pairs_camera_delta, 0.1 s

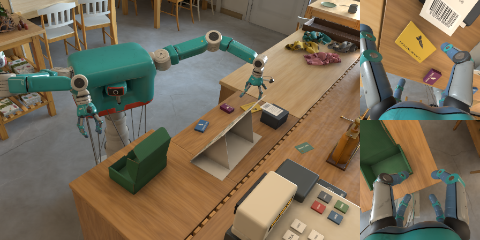R -375 52 1367, 18 96 21, -93 10 36, 63, tips 0 -38 123, 38 0 123, 0 38 123, -38 0 123. L 434 -157 1915, -5 78 62, 49 56 -67, 105, tips 0 59 123, 97 0 108, 0 -59 123, -92 0 112. Base. Camera 1973, 5 -78 -63

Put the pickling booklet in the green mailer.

R: position x=+0 y=+0 z=+0 grip=+1 thumb thumb_x=+0 thumb_y=+0 thumb_z=+0 index index_x=+0 index_y=+0 index_z=+0 middle middle_x=+0 middle_y=+1 middle_z=+0 ring ring_x=+0 ring_y=+0 ring_z=+0 | L: position x=+10 y=+1 z=+11 rotation rx=+0.5 ry=-0.5 rz=-0.2 grip=+1 thumb thumb_x=+0 thumb_y=+0 thumb_z=+0 index index_x=+0 index_y=+0 index_z=+1 middle middle_x=+0 middle_y=+0 middle_z=+0 ring ring_x=-4 ring_y=+0 ring_z=-4 | base forward=+0 left=+0 turn_left=+0.0
